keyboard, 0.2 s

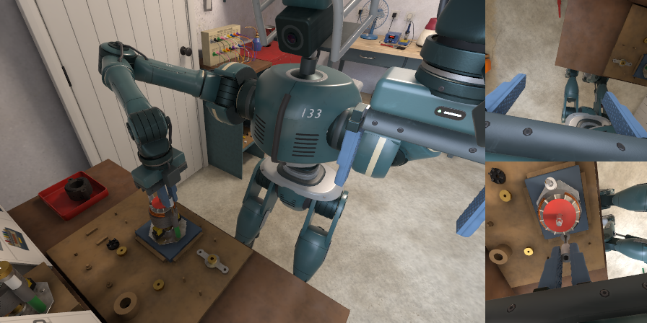R -173 454 434, 3 100 3, 58 -4 81, 13. L 170 192 192, 0 100 0, -82 0 57, 110. Base. Camera 640, 1 61 79, 100 -1 0

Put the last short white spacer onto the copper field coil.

R> d1 f10 w1 x13
